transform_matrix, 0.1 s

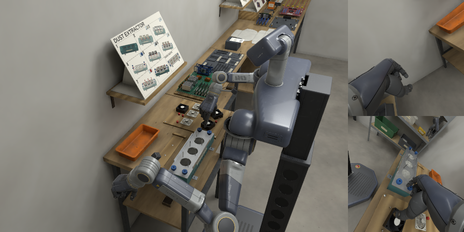R 333 -188 92, -1 0 -100, 12 99 0, 55, tips 15 -1 124, 15 94 126, 6 44 74, -10 40 66, -21 39 59. L 418 464 153, -1 0 -100, -100 1 1, 11, tips 15 -29 125, 15 -65 126, 7 -44 74, -10 -40 66, -21 -39 60. Base. Camera -69 1030 1064, 36 -72 -59, -90 -45 -1
right matrix: -0.992 0.122 -0.005 0.333 0.122 0.992 0.001 -0.188 0.005 0.000 -1.000 0.092; gripper: 0.055; thumb: 0.015 -0.001 0.124; index: 0.015 0.094 0.126; middle: 0.006 0.044 0.074; ring: -0.010 0.040 0.066; little: -0.021 0.039 0.059
left matrix: -0.009 -1.000 -0.006 0.418 -1.000 0.009 0.003 0.464 -0.003 0.006 -1.000 0.153; gripper: 0.011; thumb: 0.015 -0.029 0.125; index: 0.015 -0.065 0.126; middle: 0.007 -0.044 0.074; ring: -0.010 -0.040 0.066; little: -0.021 -0.039 0.060
base: 0.000 0.000 0.000

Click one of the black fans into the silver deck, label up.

right matrix: -0.975 0.221 -0.001 0.352 0.221 0.975 0.000 -0.228 0.001 0.000 -1.000 0.076; index: 0.015 0.094 0.125
left matrix: -0.009 -1.000 -0.007 0.418 -1.000 0.009 0.004 0.464 -0.004 0.007 -1.000 0.153; gripper: 0.010; thumb: 0.016 -0.029 0.124
